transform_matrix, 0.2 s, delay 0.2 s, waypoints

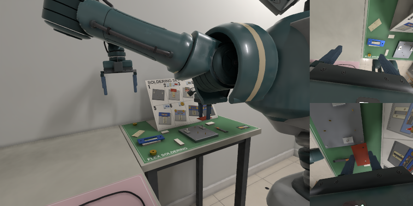R 433 16 913, -1 1 -100, 97 25 0, 41. L 388 437 1092, 0 0 -100, 0 -100 0, 110. Base. Camera -232 440 1161, 95 -22 -21, -24 -97 -6
right matrix: -0.248 0.969 -0.006 0.433 0.969 0.248 0.008 0.016 0.009 -0.003 -1.000 0.913; gripper: 0.041
left matrix: 1.000 0.000 0.000 0.388 0.000 -1.000 0.001 0.437 0.000 -0.001 -1.000 1.092; gripper: 0.110
base: 0.000 0.000 0.000

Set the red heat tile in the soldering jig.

right matrix: -0.197 0.980 -0.005 0.412 0.980 0.197 0.008 0.068 0.009 -0.003 -1.000 0.913; gripper: 0.039
left matrix: 1.000 0.000 0.000 0.388 0.000 -1.000 0.000 0.437 0.000 0.000 -1.000 1.092
base: 0.000 0.000 -0.001
